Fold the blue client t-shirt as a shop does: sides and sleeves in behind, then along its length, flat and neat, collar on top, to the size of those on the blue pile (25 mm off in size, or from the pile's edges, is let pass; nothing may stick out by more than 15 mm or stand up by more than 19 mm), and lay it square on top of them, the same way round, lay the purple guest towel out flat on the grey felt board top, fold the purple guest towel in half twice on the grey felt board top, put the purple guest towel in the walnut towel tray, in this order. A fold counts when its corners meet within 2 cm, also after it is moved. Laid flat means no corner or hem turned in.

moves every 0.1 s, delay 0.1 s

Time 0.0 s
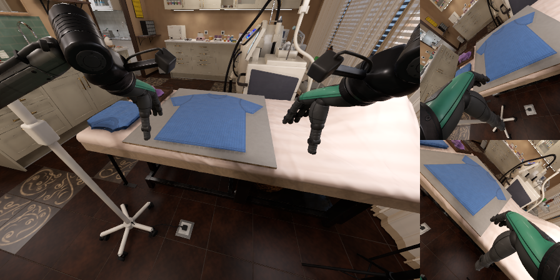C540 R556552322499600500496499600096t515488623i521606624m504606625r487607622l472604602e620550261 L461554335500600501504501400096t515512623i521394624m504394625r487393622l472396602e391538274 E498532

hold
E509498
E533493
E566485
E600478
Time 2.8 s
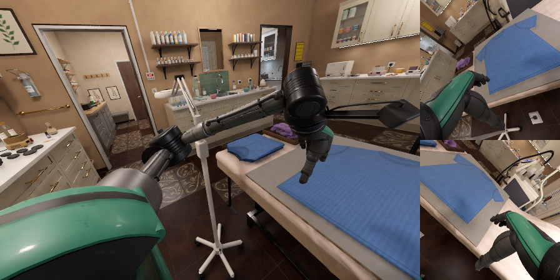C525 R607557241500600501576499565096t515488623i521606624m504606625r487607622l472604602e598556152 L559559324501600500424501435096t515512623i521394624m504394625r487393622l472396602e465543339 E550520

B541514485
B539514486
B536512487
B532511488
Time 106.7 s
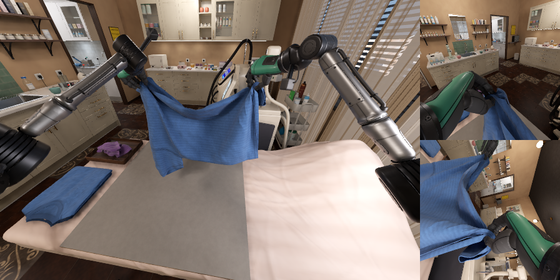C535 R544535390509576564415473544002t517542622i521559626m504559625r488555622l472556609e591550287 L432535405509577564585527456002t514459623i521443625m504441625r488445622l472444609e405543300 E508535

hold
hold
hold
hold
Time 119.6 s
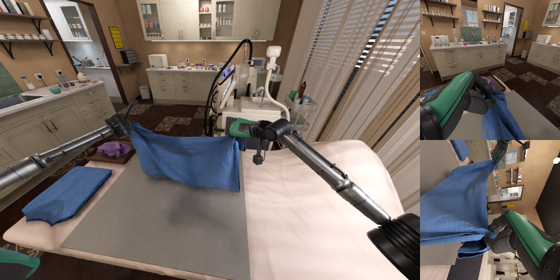C535 R530587380510573568408481534002t517543622i521559626m504559625r488555622l472556609e594577274 L406587399510573568592520466002t514459623i521443625m504441625r488446622l472445609e388558280 E508535

R497520479496499499500 L497519480496498499500t503490497
R497519479496499499500 L497519479496499499500r500501499
R497519479496498499500 L496520479495499499500
R497519479495498500500 L497520479495499499500i499507497m500503499l500501500
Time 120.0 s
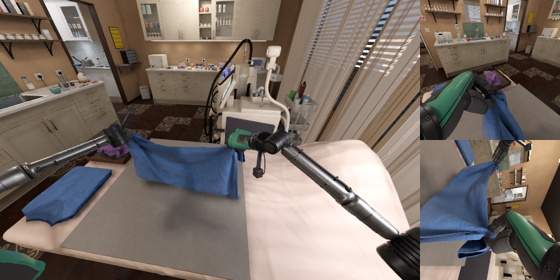C535 R528595371510576564407483534002t517543622i521559626m504559625r488555622l472556609e596580269 L404595390509576564593517467002t514459623i521443625m504441625r487446622l472445609e384557275 E508535

R497520480495499500500 L497519480496499500500r500501500
R497520480496499500500 L497519480496499500500t503489496
R497519479496499499500 L497520479496499500500i499508498
R497519479496499500500 L497520479496499500500
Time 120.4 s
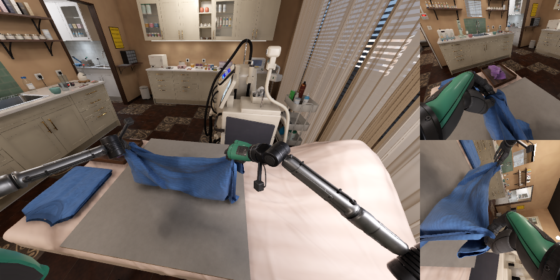C535 R527604363509580559407486533002t517543622i521559626m504559625r488555622l472556609e598583264 L403604382509580560593514467002t514459623i521443625m504441625r487446622l472446609e382556271 E508535

R498519479496499500500 L497520479496499500500
R498520479496498500500 L497519480496498500500m500504499r500501500
R497520479496498500500 L497519480496498500500
R497520480496499500500 L497520480495499500500
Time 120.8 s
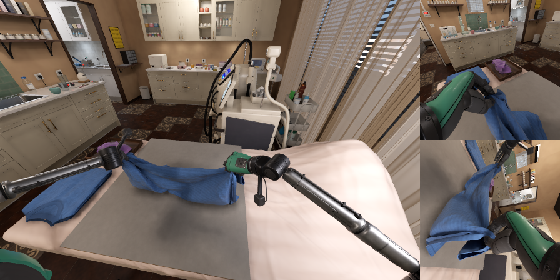C535 R526612354508583555406488532002t517543622i521559626m504559625r488555622l472556609e600585259 L402612373508583555594512468002t513460623i521444626m504442625r487447622l472446609e380555267 E508535

R497519480496499500500 L497520479496499499500t503488496i500508497r500502500l500501500
R497518481496499500500 L497518481496499499500
R498511487 L498511488
hold
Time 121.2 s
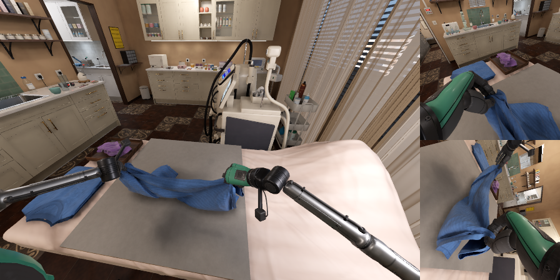C535 R525621346507586550405490531002t517543622i521559626m504559625r488555622l472556609e601587254 L400621364508586551595510469002t514460623i521444625m504442625r487448622l472446609e379553264 E508535

L500500499
Li499508497
L500500500
hold
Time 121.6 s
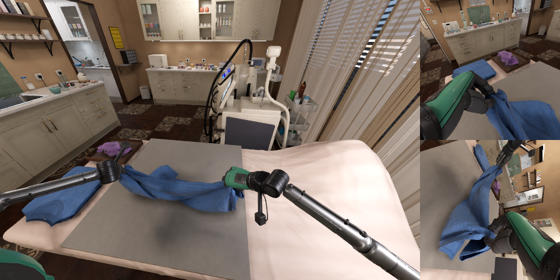C535 R524622344507586550405490531002t517543622i521559626m504559625r488555622l472556609e602587253 L400622363508586550595510469002t514460623i521444625m504442625r487448622l472447609e378553264 E508535

L500500500
hold
hold
hold
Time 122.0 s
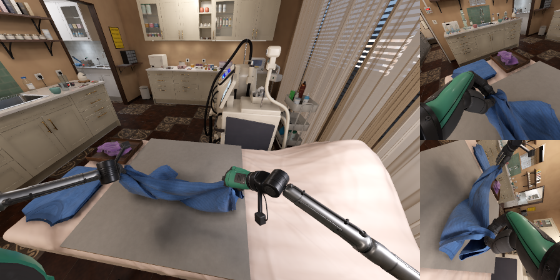C535 R524622344507587550405490531002t517543622i521559626m504559625r488555622l472556609e602587253 L400622363508586550595510469002t514460623i521444625m504442625r487448622l472447609e378553264 E508535

E500502
E505519
E512548
E521578
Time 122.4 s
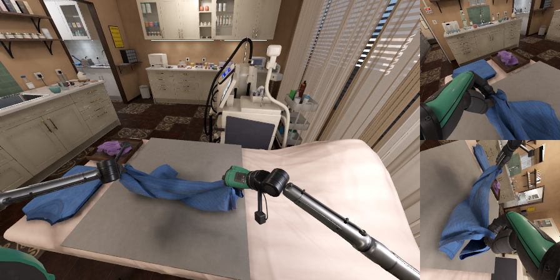C536 R525622344507586550406490531002t517543622i521559626m504559625r488555622l472556609e602587253 L401622364508586550595510469002t514460623i521444625m504442625r487448622l472447609e379553264 E508536

E525595
E523589
E516562
hold
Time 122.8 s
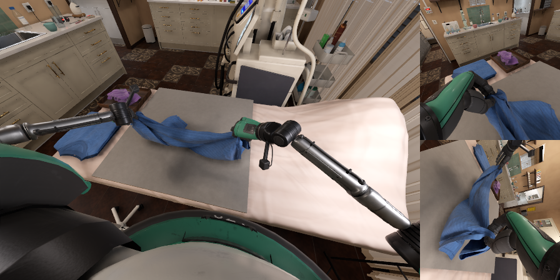C555 R535615346512586549409490540002t517543622i521559626m504559625r488555622l472556609e603581248 L413616376512586549591510460002t514460623i521444625m504442625r487448622l472447609e382547279 E513555

hold
hold
hold
hold
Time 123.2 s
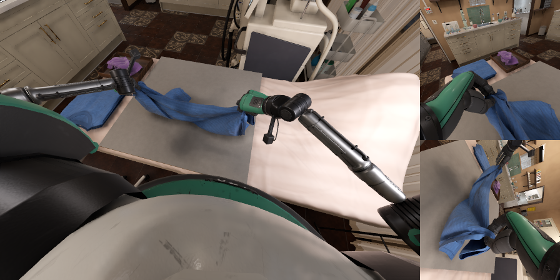C562 R538614346513586548410490542002t517543622i521559626m504559625r488555622l472556609e604579246 L417614380514586549590510458002t514460623i521444625m504442625r487448622l472447609e384545284 E515562

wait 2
R499502497499499500500 L499502498
R499505494 L498505495499499501500
R498508490498499500500 L497508490498499501500
R497511487497499500500 L497510486497499500500
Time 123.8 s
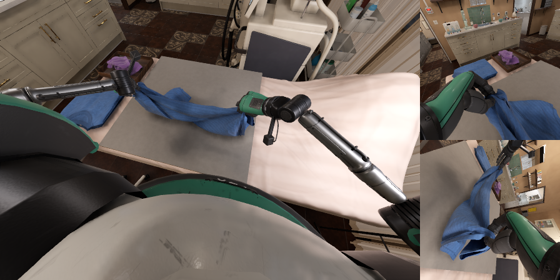C562 R538615345513587548410490542002t517543622i521559626m504559625r488555622l472556609e604579246 L417615379513587548590510458002t514460623i521444625m504442625r487448622l472447609e384545284 E515562

R495513484496499500500 L496513484496499500500
R495515482496499500500 L495515482496499500500
R495516481497499500500 L495516481496499500500
R495516481497499500500 L495516482497499500500
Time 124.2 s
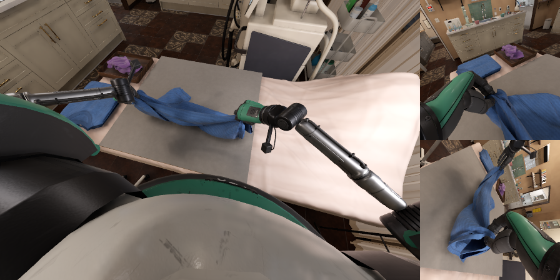C562 R536621338512589543409492541002t517543622i521559626m504559625r488555622l472556609e604580243 L415621372512589544591508459002t513460623i521444625m504442625r487448622l472447609e383544283 E515562

R495516481496499501500 L495516482496499501500
R495516481496499501500 L495516482496499501500
R495516481497499500500 L495516481497499500500
R495516481497499500500 L495516481497499500500
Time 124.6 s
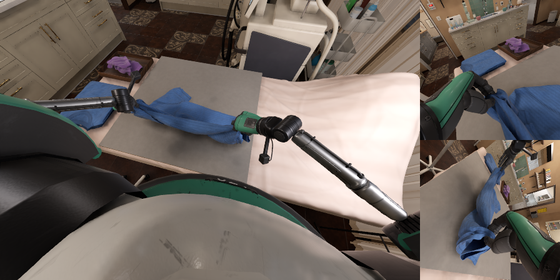C562 R534628330511591539408494540002t517543622i521559626m504559625r488555622l472556609e604581239 L413628364511591539591506460002t513460623i521444625m504442625r487448622l472447609e382544281 E515562

R495516482496499500500 L494517481496499500500
R495516482496499501500 L495516482496499500500
R495516482497499501500 L495516482497499501500
R495517481497499501500 L495516482497499501500
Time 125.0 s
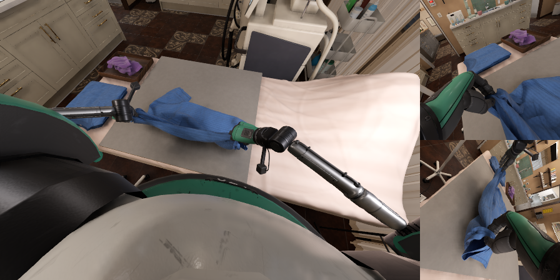C562 R532635322509593535408495539002t517543622i521559626m504559625r488555622l472556609e604582235 L411635357510593535592505461002t513460623i521444625m504442625r487448622l472447609e381543280 E515562

R495516481496499500500 L495517482496499501500
R495516481496499500500 L495517482496499501500
R495516482497499501500 L495517482497499500500
R495517482497499501500 L495517481497499500500
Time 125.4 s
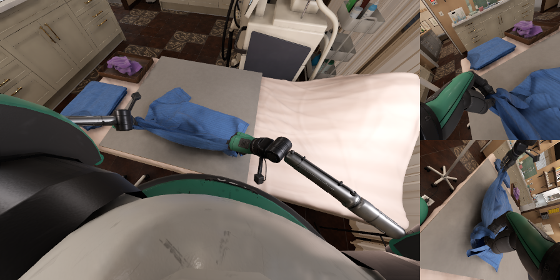C562 R529642314509595530407496538002t517543622i521559626m504559625r488555622l472556609e604583232 L408643349508595530592504462002t513460623i521444625m504442625r487448622l472447609e381545279 E515562

R495517482497499500500 L495516482497499501500
R495517482497499500500 L495516482497499501500e501501502
R495516482497499501500 L495517482497499501500e501502502
R496517481497499501500 L495516483497499500500
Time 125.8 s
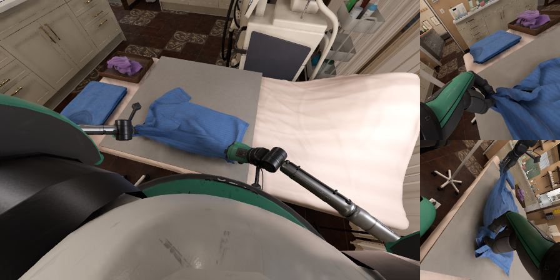C562 R527650307508596526407497536002t517543622i521559626m504559625r488555622l472556609e603584228 L406650341507596527593503463002t513460623i521444625m504442625r487448622l472447609e381546279 E515562

R496517481497499501500 L495517481496499500500
R495516482497499500500 L495516482497499501500
R495515484497499500500 L496515483497499501500
R496513486 L496513485
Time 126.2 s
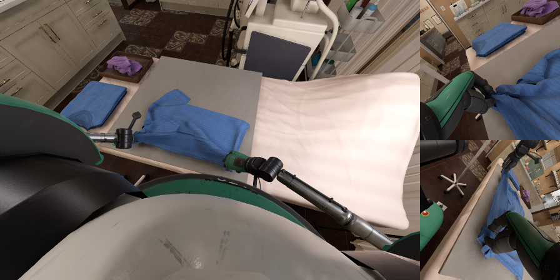C562 R525657299507597522406498535002t517543622i521559626m504559625r488555622l472556609e602585225 L404657334506597523593502464002t513460623i521444625m504442625r487448622l472447609e382548279 E515562

R497510489498500501500 L497510489498499500500
R498506492 L498507493
R499503496 L499503496
hold
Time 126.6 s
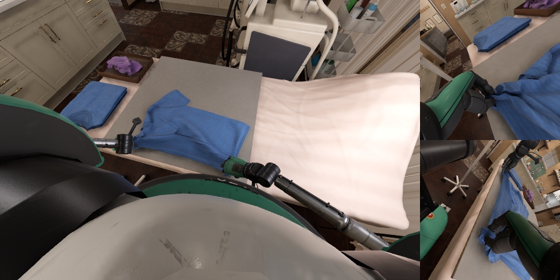C562 R524661295506598520406498535002t517543622i521559626m504559625r488555622l472556609e602586223 L403661330506598520594502465002t513460623i521444625m504442625r487448622l472447609e382549278 E515562

hold
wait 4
R502502498498499500500 L499502500499500500500
R503504496496498501500 L497504500497500501500
R504505496495497501500 L496505501497499501500
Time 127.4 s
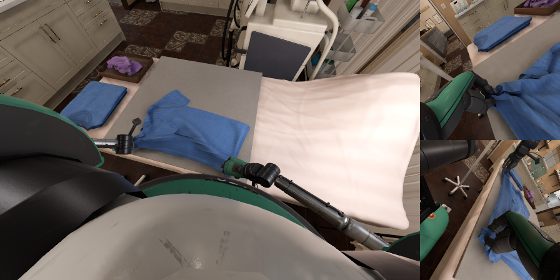C562 R524661295505598518406499534002t517543622i521559626m504559625r488555622l472556609e602586224 L403662329506598519594501465002t513460623i521444625m504442625r487448622l472447609e382549278 E515562

R503505496495497501500 L496505501497499501500
R504505495495497501500 L496506500497499501500
R504505495495498501500 L496505500497499501500
L498503500
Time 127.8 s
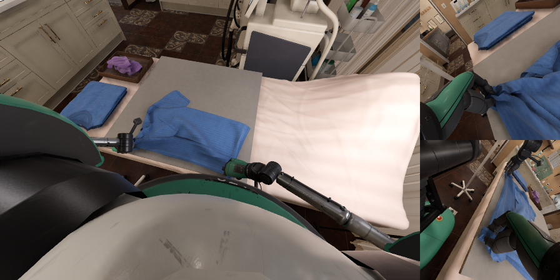C562 R526664293503599512405499531002t517543622i521559626m504559625r488555622l472556609e603585226 L401664329504599515594501466002t513460623i521444625m504442625r487448622l472447609e383551279 E515562

R501501499 L499501500499500500500
hold
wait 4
R500501500
hold
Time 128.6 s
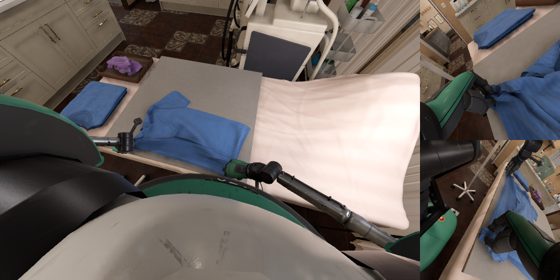C562 R526664292503599510405499530002t517543622i521559626m504559625r488555622l472556609e603584227 L400665330504599514594501467002t513460623i521444625m504442625r487448622l472447609e383552279 E515562

hold
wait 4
R501500499 L499500500t503489496r500500499
Rt499508497m500498499 L498500500t502495498i500504498m501503499r500498499l500497500
R503501499t499506498l500501500 L496500500t502503501i500499500m501500500r500493500l500493500
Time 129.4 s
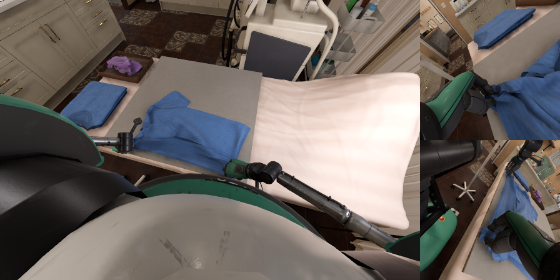C562 R526664292503599510405499530002t517543622i521559626m504559625r488555622l472556609e603584227 L400665330504599514594501467002t513460623i521444625m504442625r487448622l472446609e383552279 E515562

R505501498t498500500i500496499m500499500r500502500l500503500 L495501501t502505501i500497500m500499500r500493500l500493500
R507501498t498492501i500501499m500502500r500507500l500507500 L494501502t501507501i500495500m500496500r500492500l500493500
R507501498t498490502i500502500m500503501r500507500l500507500 L493501502t500505500i500495500
R508501498t498488502i500504500m500504501r500507500l500507500 L491500502t500505500i500496500m500496500r500496500l500496500
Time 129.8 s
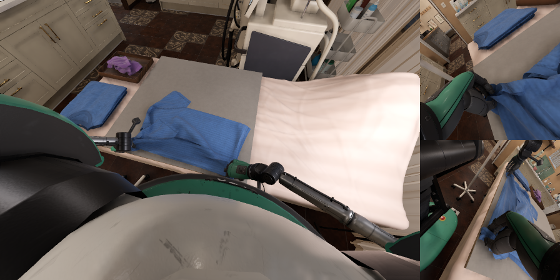C562 R528665291503599510405499530008t516538623i521560625m504561625r488559622l472561609e604583226 L398665330504599514594501467012t515467625i521440625m504440625r487440621l472438609e383551279 E515562

R509500497t499493501i500505500m499504500r500505500l500505500 L490500503t500504499i500497500m500497500r500497500l500497500
R510500497t500495500i500505500m499504500r500504500l500504500 L489500503t500504499i500497500m500496500r500497500l500496500
R512501497 L487501503m500497500
R513501496i500502500m500502500r500502500l500502500 L485501503i500498500m500497500r500498500l500497500
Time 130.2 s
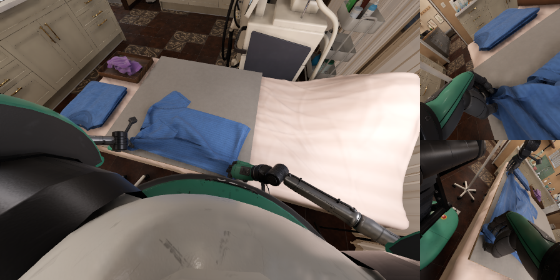C562 R532665290503599510405499530023t515528625i521567626m503566626r488565622l472567609e606581225 L394665331504599514594501466024t515475624i521436625m504436625r487435621l472433609e382550279 E515562

R513500496i500500499 L485500504
R513501495t500498500i500500499m501501499r500502500l500502500 L485500504i500498500m500498500r500498500
R513501496i500498499m501500499 L484500504
R514501496m501501499 L484500503t501496499i500498500m500498500r500498500l500498500
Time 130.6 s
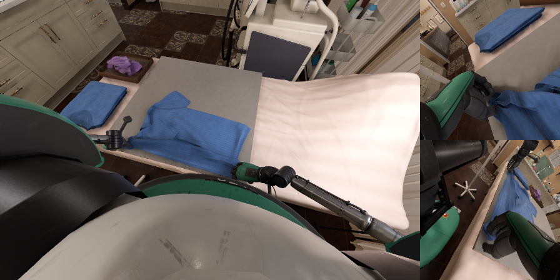C562 R537665289502599510405499530028t515527624i521571625m504569625r487568622l472569609e609578224 L388665333504599514594501466030t515479625i521434625m504433625r487433621l472431609e382549278 E515562

R513500496i500496499r500501500 L484500504t500494499
R514501496t500498500m500501500r500502500l500502500 L484500504i500498500m500498500r500498500l500498500
R514501496i499492499m499500501 L483500505t500492499
R515501496t500497500i499493499m499501501r500502500l500503500 L484500506t501493499i500497500m500498500r500497500l500497500
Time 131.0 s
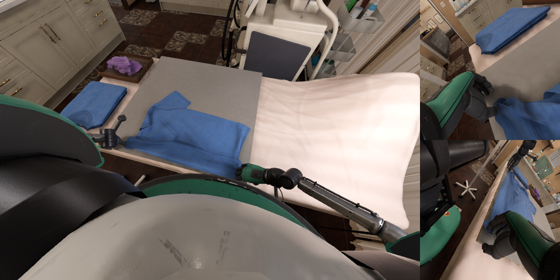C562 R542665287502599511405499531032t515525624i521575626m505570625r487569622l472571609e612575223 L382665334505599513594500466034t515481625i521432625m504431625r487431621l472429609e381548278 E515562

R515501496i500491498 L484500507t501491499
R515498498t500497500m500502500r500502500l501503500 L487497507i500497500m500497500r500497500l500497500
R513493500m500502500r500502500 L490492506
R511489501t500498500m500503500r500502500l500502500 L492488506t500492498i500498500m500498500r500498500l500498500
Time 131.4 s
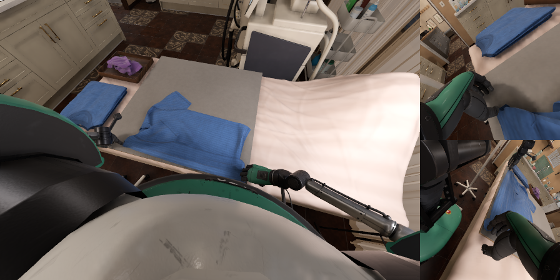C562 R548664286502599511405499531036t514522624i521576626m504571625r487572622l473574609e614572221 L377665336505599513594500466038t515482625i521428625m504429625r487428621l472426609e381547278 E515562

R509487501m500502500 L494486505
R507486502t501498500m500502500r500502500l500501500 L495485504i500499500m500498500r500498500l500498500
R506486502l500501500 L495484503
R505485502i499491498l500502500 L496484503i500499500
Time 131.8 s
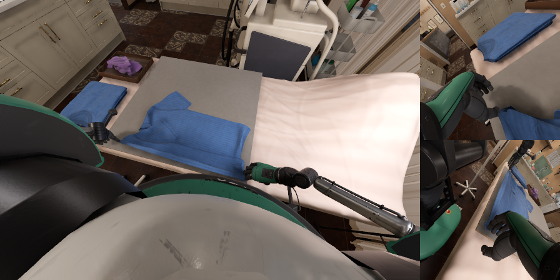C562 R551659287502599511405499531039t515520624i521576625m504574625r487574622l472576609e617568220 L375660338504599514594500466041t515483624i521427625m504427625r487426621l472424609e380544277 E515562

R505485502t500499500r500501500l500501500 L496484503
R505485502t500499500m500501500r500501500l500501500 L496484503i500498500m500499500r500499500l500499500
R505485502t500499500 L496483503
R504485503t500498500m500501500r500501500l500501500 L497483503m500499500l501498500
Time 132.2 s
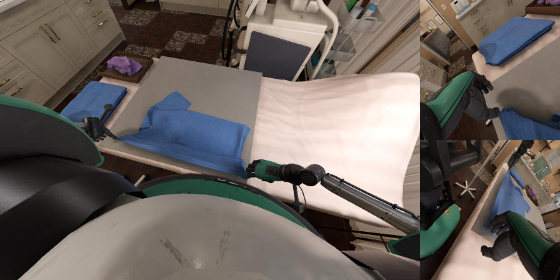C562 R552653288502599511405499531042t515519624i520578625m504575626r487575622l472577609e619564220 L374654339504599514594500466044t515484624i521425625m504425625r487425621l472423609e379539276 E515562

R504485503t500499500 L497483503m500499500
R504485503t500499500m500501500r500501500l500502500 L497484503i500499500m500499500r500499500l500499500
R504485502t500499500r500501500l500501500 L497484503
R503486502i500488498m500501500r500501500l500501500 L497484503m500499500r500499500l500499500
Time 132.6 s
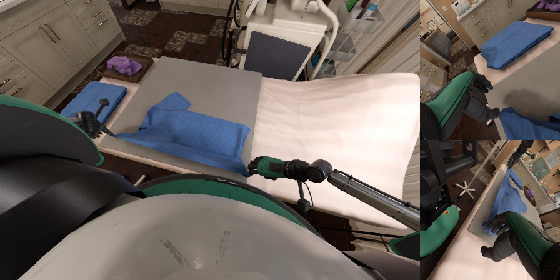C562 R553647289502599511405499530044t515518624i520578625m504576626r487576622l472578609e621561219 L374647340504599514594500466046t515485624i521424625m504424625r487424621l473422609e378534275 E515562

R503487502t500499500 L497485502t501488499
R503489502i501487498 L497488501
R503492502 L498491501t501487499
R502496501 L497494501t500486498
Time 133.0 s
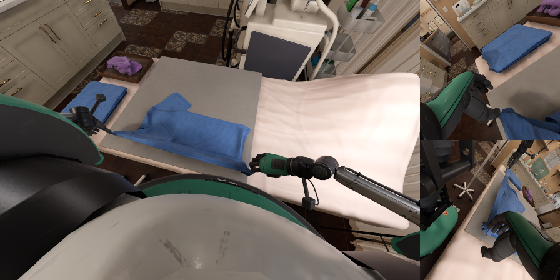C562 R553642290502599511405499530045t515517624i521578625m504576626r487577622l472579609e622559219 L374642341504599514594500466047t515486625i522424625m504423625r487423621l473421609e378530274 E515562

Ri499487498 Lt500485498
R502499500i499486498
Lt500485498
hold
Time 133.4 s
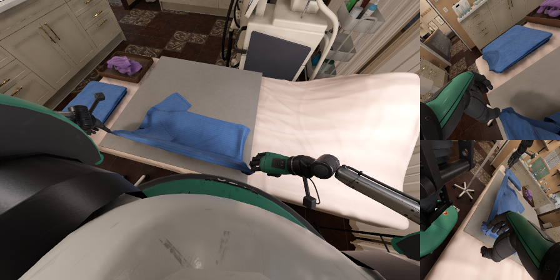C562 R553641290502599511405499530045t515517624i521578625m504576626r487577622l472579609e622558219 L373641341504599514594500466047t515486625i522424625m504423625r487423621l473421609e378529273 E515562

Ri499486498 Lt500484498
hold
Lt500484498
Ri500485497
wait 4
Lt499485497
Ri499485497
R502501499
R501503499 L498501499
R500505498i500485497 L499503499
R498508497 L500507497t500486498
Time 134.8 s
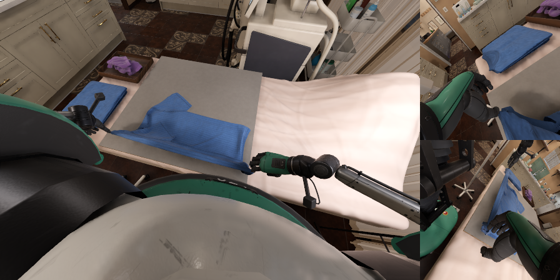C562 R553641290502599511405499530044t515517624i520577625m504576626r487577622l472579609e622559219 L374642341505599514594500466044t514483625i522424625m504423625r487423621l473421609e378529274 E515562

R497511497 L501509496
R496513497 L502512495t501487498
R495515496 L503514495
R495516496 L504515495t501489498
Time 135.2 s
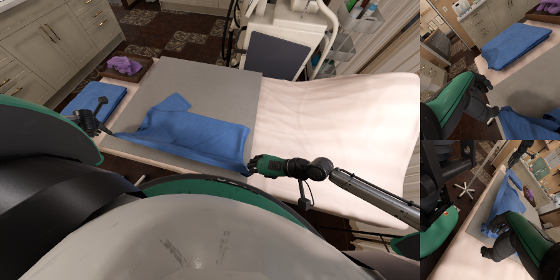C562 R551645289502599510405499530043t515517624i521574625m504576626r487577622l472579609e621561220 L375646339505599514594500466043t514481624i522424625m504423625r487423621l473421609e378532274 E515562

R494516496i500489498 L504515495
R494515496i500491498 L504515494t500491498
R494515496i500493498 L504515494
R494516496i500494499 L505515494t500493499
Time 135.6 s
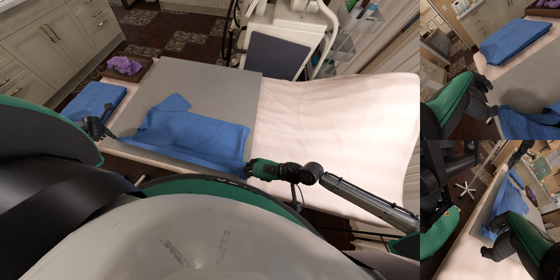C562 R549652288502599510405499530041t515517624i521571625m504576626r487577622l472579609e618565220 L377652337504599514594501466040t515479624i522424625m504423625r487423621l473421609e378537275 E515562

R493515496i500496499 L505515495t501495499
R494514496i500497499 L505513495t501496499
R495512497i500498500 L504512496t501497500
R496510497i500499500 L503509496t500498500
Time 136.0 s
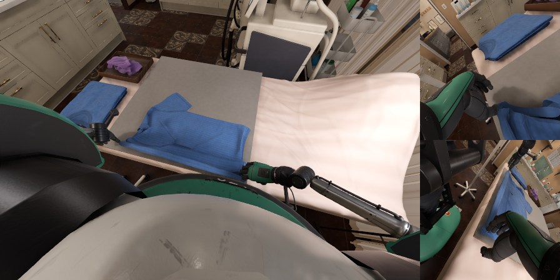C562 R546658286503599510405499530041t515517624i521571624m504576626r487577622l472579609e616569220 L379658335504599514594501466039t515478624i522424625m504423625r487423621l473421609e379541276 E515562

R497506498i499500500 L503506497t500499500
R498503499i499500500 L502503499t500501500
Ri500501500
Ri500501500 Lt500501500
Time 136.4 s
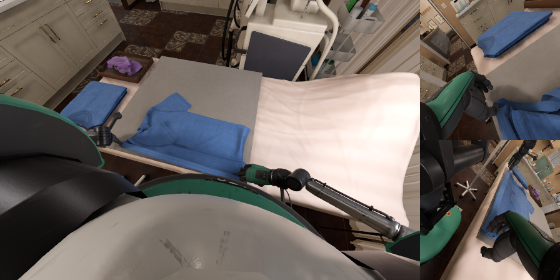C562 R545661286503599510405499530042t515517624i520573625m504576626r487577622l472579609e615571221 L380661334504599514594501466040t515479624i522424625m504423625r487423621l473421609e380544277 E515562

Lt500501500
Ri500501500 Lt500501500
hold
R500499501
Lt501500500
hold
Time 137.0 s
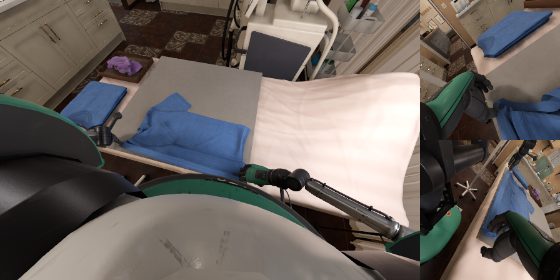C562 R545661286503599510405499530044t515517624i521576625m504576626r487577622l472579609e615571221 L380661334504599514594501466043t515482624i522424625m504423625r487423621l473421609e380544277 E515562

Ri501499500
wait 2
Lt499500500
Rt500499500i500501500m500501500r500501500l500501500 Lt499501500i499499500m500499500r501498500l500499500
Ri499501500 L500500499t499501500
R499500500t500497500i499502500m500503500r500503500l500503500 L501500499t500503500i500497500m500497500r500497500l500497500
R498501500i499502500 L502500498t500503500l500498500
R497501500t500496500i500504500m500504500r500504500l500504500 L503501498t500505500i500496500m500496500r500496500l500496500
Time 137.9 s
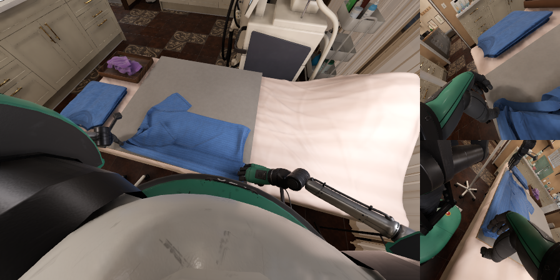C562 R544661286503599510405499530047t515516624i521578625m504578626r487578622l472580609e615571221 L380661334504599514594501466048t515485624i521422625m504422625r488421621l473419609e380544277 E515562

R496501500 L503501498t500503500
R496500500t500496500i500504500m500504500r500504500l500504500 L503501498t500503500i500495500m500496500r500496500l500497500
R496500500r500503500 L504501498i500497500r500497500l500497500
R496501500t500496500i500503500m500504500r500504500l501504500 L504501497t500503500i500496500m500496500r500496500l500497500
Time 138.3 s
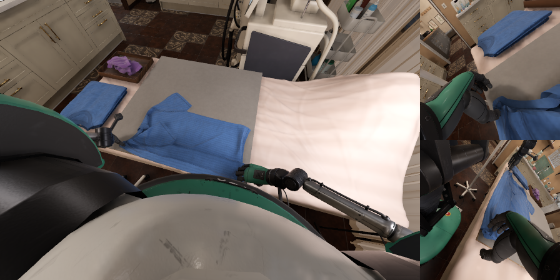C562 R543661286503599510405500530055t515512624i521582625m504582626r487582622l472585609e614572221 L381661333504599514594501467056t515489624i521418625m504418625r488417621l472415609e380544277 E515562

R497501500 L503501498
R498501500t500497500i500503500m500503500r500503500 L502501498t500503500i500497500r500498500l500498500
R498500500i500502500 Lm500499500r500499500
L501500499i500499500m500499500
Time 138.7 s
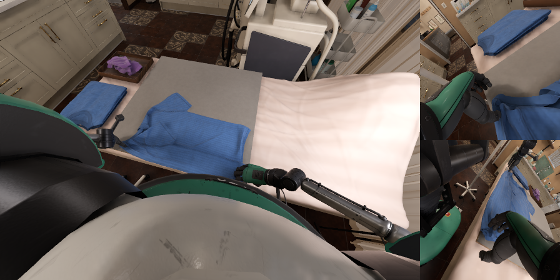C562 R542662286503599510405499530063t515508624i521586625m504586626r487586622l473589609e613573221 L382662332504599514594501467063t515492624i521414625m504414625r488413621l472411609e380545277 E515562

hold
hold
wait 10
R500498500 L501498500
R500496501 L501495500
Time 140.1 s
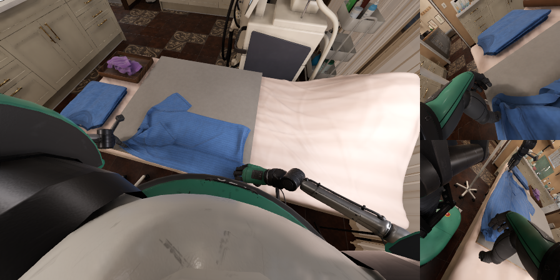C562 R541662286503599510405499530065t515507624i521587625m503587626r487587622l473589609e613574221 L383662332504599514594501466065t515493624i521413625m504413625r488413621l472411609e380545277 E515562

R500492501 L500492501
R500490501 L500490501
R500488501 L500488502
R500487502 L501487502
